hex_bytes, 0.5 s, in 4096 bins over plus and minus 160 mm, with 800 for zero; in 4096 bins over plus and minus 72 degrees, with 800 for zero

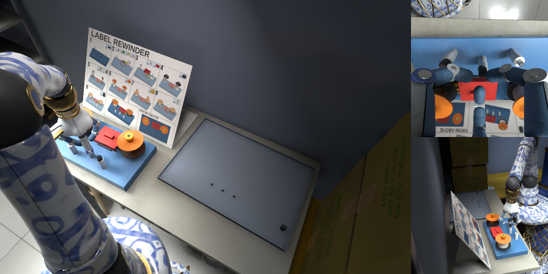R -339 654 463, 0 100 0, -54 0 84, 22, tips 0 -19 132, 17 10 133, -16 9 132. Camera 756, 3 79 61, 100 -4 0

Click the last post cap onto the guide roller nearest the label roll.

4E23F36B780680487DCFA800800800800800800800800800
